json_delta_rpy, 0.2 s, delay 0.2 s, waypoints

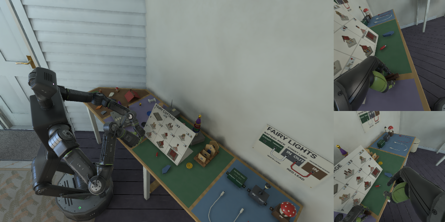R 449 -326 1121, 46 41 -79, 42 -88 -21, 8, tips 15 30 125, 16 63 125, 6 44 74, -10 40 66, -22 39 60. L 515 -145 828, -27 -16 -95, -52 85 0, 5, tips 15 -32 124, 16 -59 125, 7 -44 64, -10 -41 57, -22 -41 52. Base. Camera 188 -1025 2102, 39 60 -70, 87 -49 7

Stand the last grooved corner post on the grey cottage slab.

{"right": {"position": {"x": 0.0, "y": 0.0, "z": -0.9}, "thumb": {"thumb_x": 0.5, "thumb_y": -0.2, "thumb_z": -0.2}, "index": {"index_x": 0.2, "index_y": -0.1, "index_z": 0.0}, "middle": {"middle_x": 0.0, "middle_y": -0.1, "middle_z": 0.0}, "ring": {"ring_x": 0.0, "ring_y": 0.0, "ring_z": 0.1}, "little": {"little_x": 0.2, "little_y": 0.1, "little_z": -0.1}}, "left": {"position": {"x": 1.9, "y": -0.6, "z": 17.7}, "rotation": {"roll": -0.2, "pitch": -0.4, "yaw": 5.0}, "grip": 0.00, "thumb": {"thumb_x": 0.5, "thumb_y": -9.0, "thumb_z": -2.6}, "index": {"index_x": 1.1, "index_y": 9.1, "index_z": -2.9}, "middle": {"middle_x": 0.0, "middle_y": -1.0, "middle_z": -1.6}, "ring": {"ring_x": -0.1, "ring_y": 0.2, "ring_z": 0.4}, "little": {"little_x": 0.4, "little_y": 0.0, "little_z": 0.1}}, "base": {"forward": -0.2, "left": -0.4, "turn_left": 0.0}}
